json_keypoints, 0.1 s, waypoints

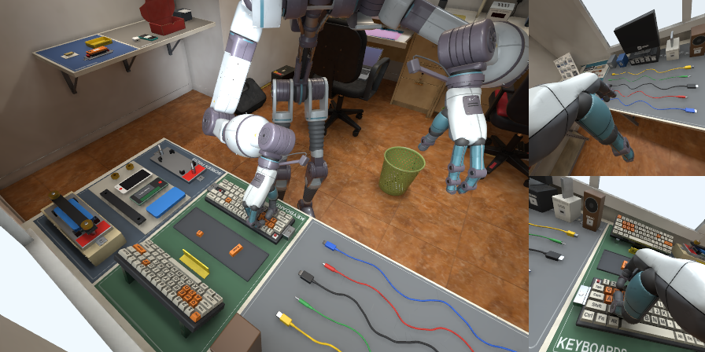R 667 -237 31, 16 13 -98, 66 -76 1, 0, tips 24 44 133, 27 73 136, 9 56 81. L 730 162 290, 0 0 -100, -100 0 0, 119, tips 21 14 152, 30 -130 154, 6 -130 154. Base. Camera 1177 -274 722, -71 5 -70, 8 100 -1
{"right": {"points": [647.1, -253.1, 148.0, 660.2, -229.6, 30.6, 673.4, -244.8, 30.7], "thumb": [24.2, 43.6, 133.0], "index": [26.8, 72.7, 135.8], "middle": [8.8, 55.6, 80.7]}, "left": {"points": [730.2, 162.3, 410.4, 660.7, 162.3, 290.4, 799.7, 162.3, 290.4], "thumb": [21.4, 13.5, 151.9], "index": [29.9, -129.6, 153.6], "middle": [5.8, -130.1, 154.5]}, "base": [0.0, 0.0, 0.000]}

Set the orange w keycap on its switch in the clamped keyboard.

{"right": {"points": [647.4, -252.9, 146.9, 660.0, -228.9, 29.5, 674.2, -245.2, 29.6], "thumb": [24.2, 42.5, 133.1], "index": [26.8, 73.4, 135.5], "middle": [8.8, 55.2, 81.1]}, "left": {"points": [730.8, 161.7, 409.9, 661.3, 161.7, 289.9, 800.3, 161.7, 289.9]}, "base": [0.4, 0.5, -0.001]}
